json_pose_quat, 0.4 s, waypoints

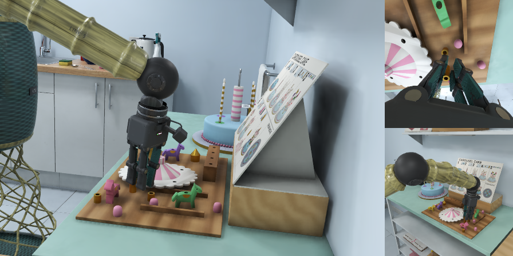R 714 -587 905, -12 8 -99, -49 -87 0, 15. Base. Camera 852 -1409 1244, -4 97 -25, 100 6 8
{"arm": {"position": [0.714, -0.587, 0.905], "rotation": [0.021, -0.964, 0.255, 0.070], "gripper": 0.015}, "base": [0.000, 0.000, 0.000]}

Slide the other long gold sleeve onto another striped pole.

{"arm": {"position": [0.714, -0.587, 0.933], "rotation": [0.020, -0.964, 0.255, 0.070], "gripper": 0.000}}
